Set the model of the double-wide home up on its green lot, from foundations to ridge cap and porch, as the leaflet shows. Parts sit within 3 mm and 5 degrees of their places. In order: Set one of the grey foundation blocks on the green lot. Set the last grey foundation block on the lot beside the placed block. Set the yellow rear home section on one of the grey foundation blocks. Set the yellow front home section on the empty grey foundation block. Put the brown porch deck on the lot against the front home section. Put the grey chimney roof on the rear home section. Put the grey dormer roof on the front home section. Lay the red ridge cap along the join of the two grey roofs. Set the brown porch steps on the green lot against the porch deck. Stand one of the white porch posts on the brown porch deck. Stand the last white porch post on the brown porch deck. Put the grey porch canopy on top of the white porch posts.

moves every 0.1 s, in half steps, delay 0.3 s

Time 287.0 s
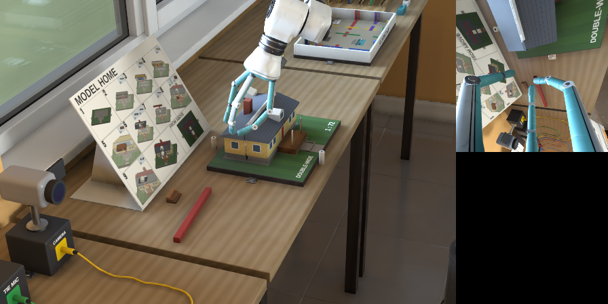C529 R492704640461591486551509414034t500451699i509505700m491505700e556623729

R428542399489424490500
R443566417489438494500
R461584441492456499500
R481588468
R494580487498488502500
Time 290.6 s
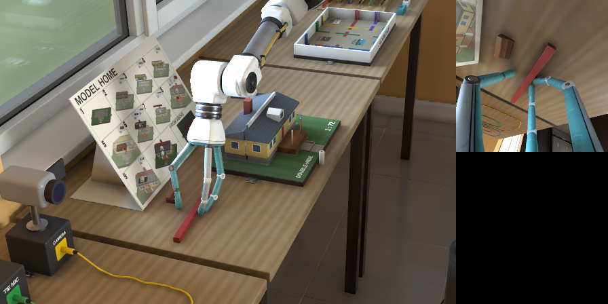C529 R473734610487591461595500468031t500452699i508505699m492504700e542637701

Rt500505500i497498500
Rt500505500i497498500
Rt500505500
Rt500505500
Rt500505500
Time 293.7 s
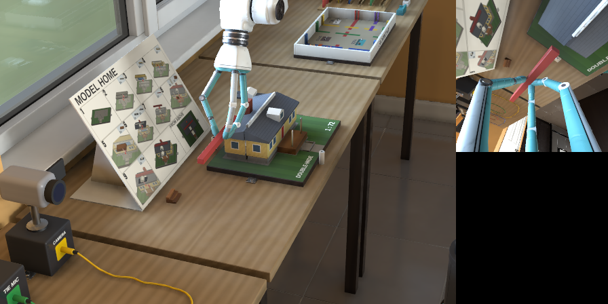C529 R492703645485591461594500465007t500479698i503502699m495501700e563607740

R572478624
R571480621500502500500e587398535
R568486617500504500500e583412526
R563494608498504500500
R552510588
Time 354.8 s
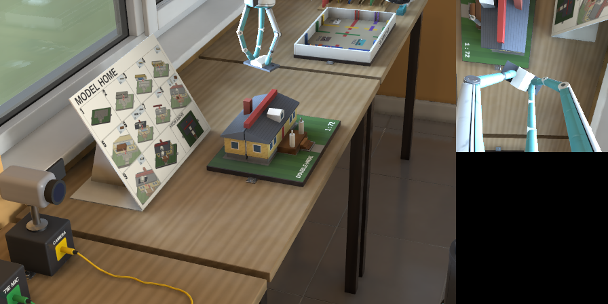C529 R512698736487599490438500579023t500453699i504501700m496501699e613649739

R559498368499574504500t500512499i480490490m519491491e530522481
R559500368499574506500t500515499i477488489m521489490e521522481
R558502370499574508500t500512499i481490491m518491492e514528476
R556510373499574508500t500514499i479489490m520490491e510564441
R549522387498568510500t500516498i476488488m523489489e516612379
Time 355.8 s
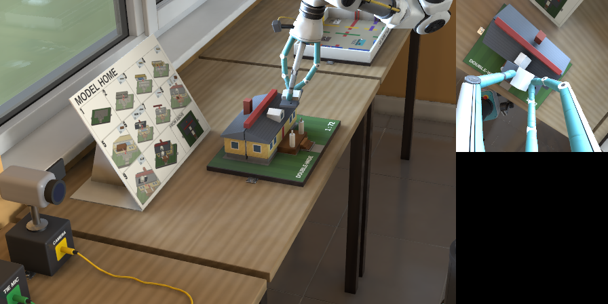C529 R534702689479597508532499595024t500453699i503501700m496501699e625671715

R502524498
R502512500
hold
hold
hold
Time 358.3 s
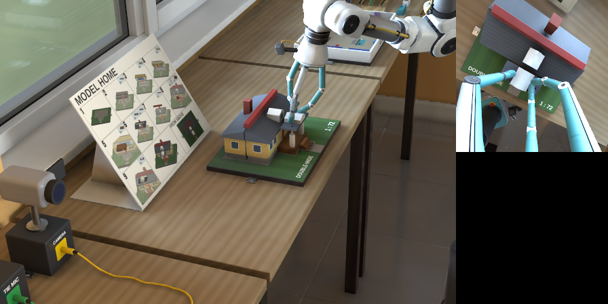C529 R534714685480598509539499592024t500453699i504501700m496501699e628674710

R502512498
R502512498
R500510498e503496507
R500508498
hold
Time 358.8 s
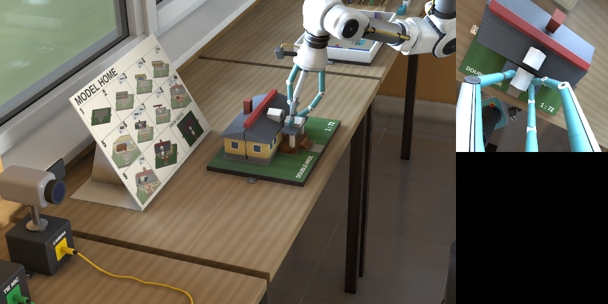C529 R534716685480598509539500592024t500453699i504501700m496501699e630674709

hold
R502500498t500513499i480490490m519491491
Rt500515499i477488489m521489490
Rt500517498i475487487m524488488
Rt500494500i504504499m494505500
Rt500489500i505504500
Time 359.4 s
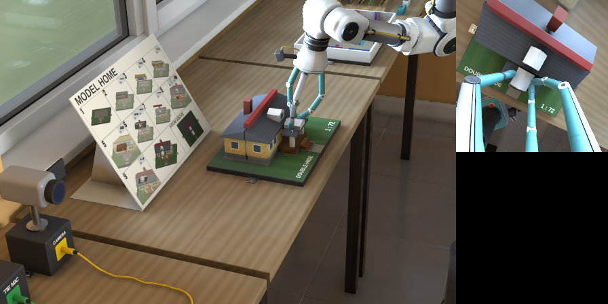C529 R534717685480597509539500592024t500453699i504501700m496501699e630674710

Rt500487500i505504500
Rt500494500m495504502
Rt500503500m493505503
Rt500507500i501501500m492505503
Rm491506503
Rt500503500m490505503
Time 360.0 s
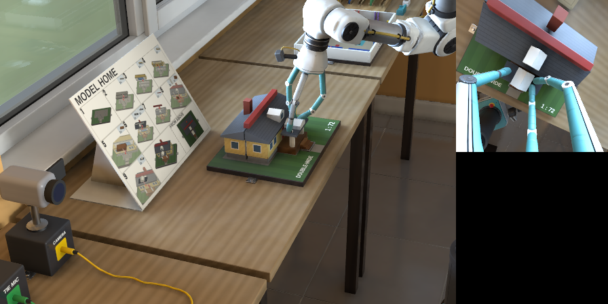C529 R534717685480597509539500592038t500442699i509505699m493504698e630674710

Rm490504503
Rm491502503
Rm493501503
Rm495499502
Rm496498502
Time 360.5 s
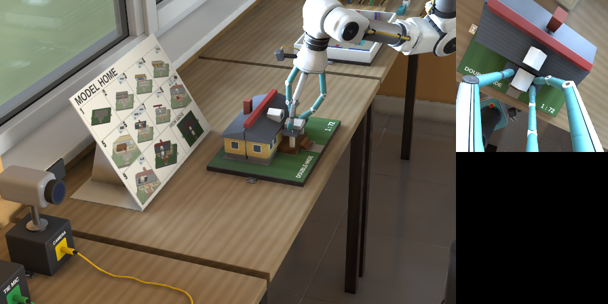C529 R534717685480597509539500592037t500448699i509505699m490506699e630674710

Rm497498502
Rm498497502
Rm498499502
Rm498501502
R500488498m497503502
R500464498m495505502
R497434506502500502500m494506501
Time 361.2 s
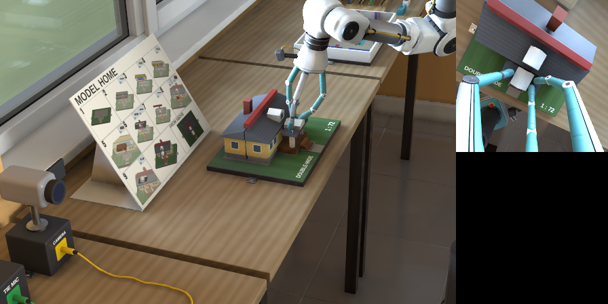C529 R534717685480598509539499592035t500448699i509505699m492504699e630674710

R493410517505500505500m499501499e467494517
R486400536509500510500t500499500m503498498e466492519
R476400559511500516500e472518473
R471410576513500520500e480538428
R469422588514502523500m501499500e486540425
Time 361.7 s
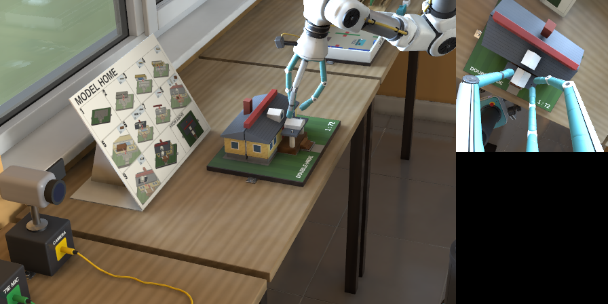C529 R533705687477597511539499592039t500448699i509505699m488508700e626673711

R469432590516502523500e492520460
R471444590519502521500e502498502
R472452581517500519500t500499501e507488521
R476460569513500516500e510486526
R481468552510500514500e510488522
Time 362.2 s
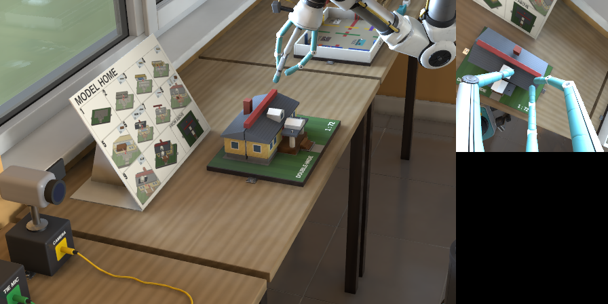C529 R526689705464591519540496592037t500447699i509505699m490506699e623679702

R485476538508502512500
R492484525
R496490513503500505500
hold
hold
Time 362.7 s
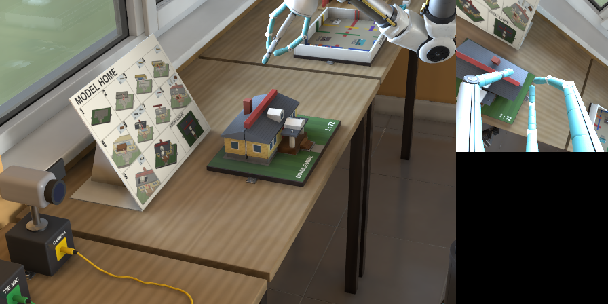C529 R521683716456586526541493591038t500446700i509505699m490506700e624676706

hold
hold
hold
hold
hold
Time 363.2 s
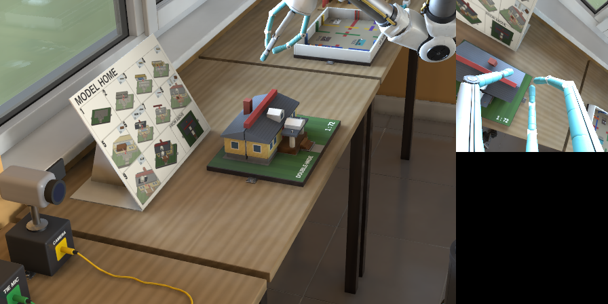C529 R520682717455585526540493591038t500446700i509505699m490506700e625676706

hold
hold
hold
hold
hold
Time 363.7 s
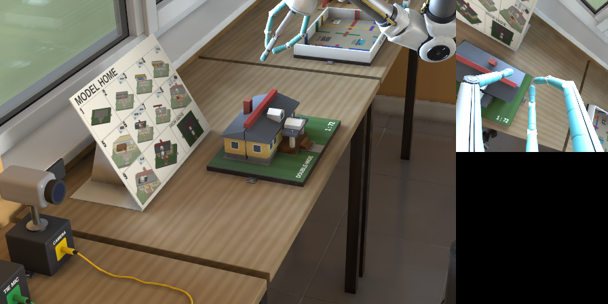C529 R520682717455585526540493591038t500446700i509505699m490506700e625676706

done
